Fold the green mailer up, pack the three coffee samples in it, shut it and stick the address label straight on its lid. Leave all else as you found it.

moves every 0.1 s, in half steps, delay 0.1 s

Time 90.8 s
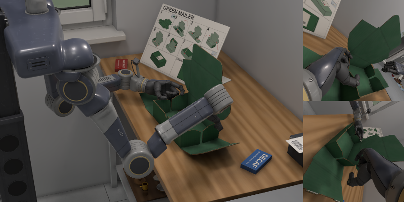C530 R552716584535589528455490589027t516518607i516576608m506543574r490541565l479540558e489711529 L522724647546511412411499453040t515491615i515415616m506456574r490460566l479461560e413722634

R513454413515490510500r500499501e531474456 Lt489498499
R513456421515492510500e530470441
R507472449510496507500e516480457 Li497499501
R502492484503498502500
hold
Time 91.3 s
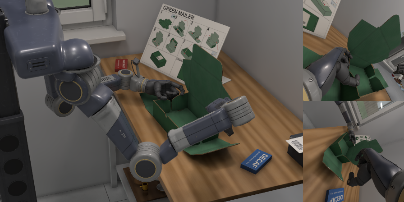C530 R555704563526587542450475583027t516518607i516576608m506543574r490540566l478540559e496705518 L522724647546511412411499454040t515491616i515415616m506456574r490460566l479461560e413722634

R499500504
Lt489498498i497499499
hold
R499498502
hold
Lt490498499i498499499
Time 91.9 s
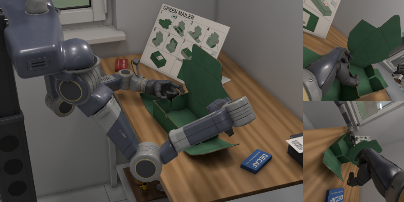C530 R555704563525587542449475582027t516518607i516576608m506543574r490540566l478540559e496705518 L522724647546511412411499454039t515491615i515416617m506456574r490460566l479461560e413722634

hold
hold
hold
hold
Rt501499502i499502504m500500503 Li498499500
Rt502493511i500510513m499503518r500499508l501498503
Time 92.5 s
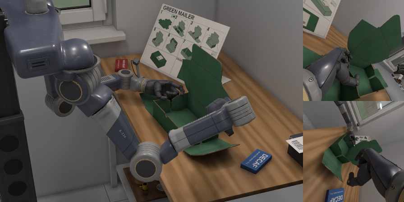C530 R555704563526587542449475582027t516518607i516576608m506543574r490540566l478540559e496705518 L522724647546511412411499454039t515490615i515416616m506456574r490460566l479461560e413722634

Rt502482516i502521516m498522540r499507535l502497519 Lt490499500i498498501
Rt496474513i503522512m498544545r497538553l498517543
Rt499478506i505517504m499554533r498560545l493553543
Rt498487500m500543512r499554522l490563524 Lt490499499i498499500
Ri502503499m500523501l494548501
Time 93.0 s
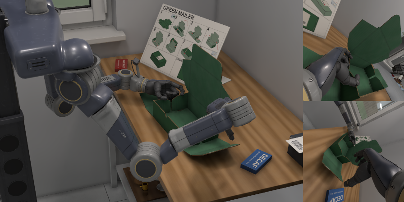C530 R555704563525587542449475582096t516489624i520604625m504596627r488592623l473582609e496705518 L522724647546511412411499454039t515491616i515416617m506456574r490460566l479461560e413722634

Rm500510499r500515498l500520494
hold
Rl501504498
Rl500502499
Rr500501500l499502499
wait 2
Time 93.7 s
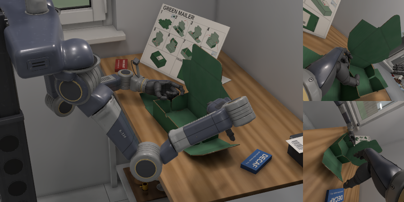C530 R555704563525587542449475582096t515488623i521602625m504606626r488607621l472605602e496705518 L522724647546511412411499454039t515491616i515416617m506456574r490460566l479461560e413722634

Li497499499
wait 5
Li498499500
hold
hold
hold
Lt491500498
hold
hold
hold
Lt491500500i498498501
hold
hold
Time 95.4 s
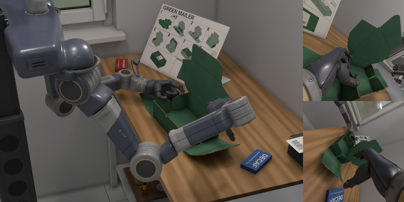C530 R555704563525587542449475582096t515488623i521603625m504606626r488607621l472605602e496705518 L522724647546511412411499453039t515490615i515416617m506456574r490460566l479461560e413722634

Li497498500
Lt490500499
hold
hold
Li497499499
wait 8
Lt490501499
hold
hold
hold
